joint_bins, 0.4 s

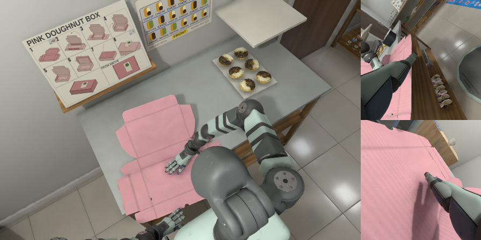R joints 84 27 43 88 7 -12 -114, 433 -75 789, 1 -1 -100, 4 100 -1, 25, tips 47 87 62, 23 120 82, 4 131 84, -15 121 82. L joints 82 50 21 135 -17 28 -135, 207 129 821, 1 1 -100, -26 97 0, 22, tips 47 -87 62, 22 -118 85, 4 -126 89, -15 -122 82. Torso joints 813. Base. Camera 28 95 1987, 46 -21 -86, -51 -86 -7

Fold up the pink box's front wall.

128 128 128 128 128 128 128 31 128 128 128 128 127 129 128 126 129 128 128 128 111 114 138 127 119 145 128 71 127 128 128 128 128 128 128 128 128 128 128 128 128 128 128 128
